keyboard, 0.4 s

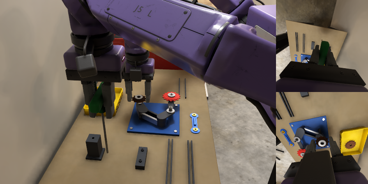R -10 418 669, 1 100 -1, -99 1 14, 47. L -78 275 398, 0 100 0, -99 0 15, 21. Base. Camera 506, -2 51 86, 100 3 0

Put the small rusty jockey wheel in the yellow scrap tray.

R> a85 f17 w35 q1 x10 L> x21
